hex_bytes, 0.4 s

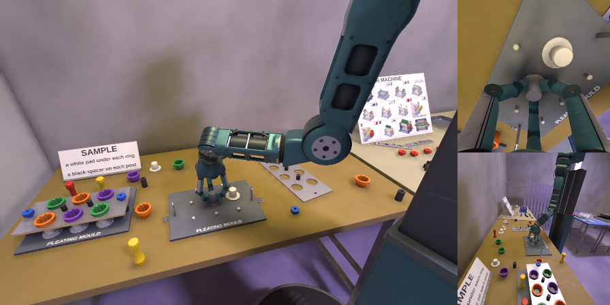R -71 477 563, 0 100 0, 29 0 -96, 21, tips 0 -18 152, 16 9 152, -17 10 152. Base. Camera 511, -2 49 87, 100 3 0

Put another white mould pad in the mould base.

7FD7FE806800800800D5680071F86791B8A78A36DA8B38A6800800800
